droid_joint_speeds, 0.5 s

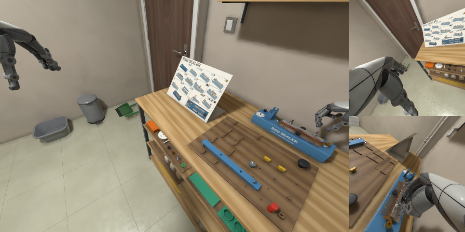R joints 51 91 -54 75 125 -59 -48, 603 -628 148, 0 1 -100, 80 60 1, 17, tips 16 34 134, 25 67 135, 6 67 135, -11 44 71. L joints 48 112 -13 130 102 -76 48, 472 398 414, 0 0 -100, -100 0 0, 104, tips 9 10 133, 25 -112 135, 6 -113 135, -11 -113 131. Torso joints 659. Base. Camera 138 4 567, 76 5 -65, 6 -100 0

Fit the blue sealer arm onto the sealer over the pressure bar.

[0.01, 0.02, 0.01, 0.02, 0.00, -0.01, 0.02, 0.83, 0.000, 0.000, 0.000, 0.000, 0.000, 0.000, 0.000, 0.000, 0.000, 0.000, 0.000, 0.000, 0.00, 0.03, -0.01, 0.00, 0.01, 0.03, -0.01, 0.00, 0.000, 0.000, 0.000, 0.000, 0.000, 0.000, 0.000, 0.000, 0.000, 0.000, 0.000, 0.000, 0.000, -0.002, 0.005, 0.000]
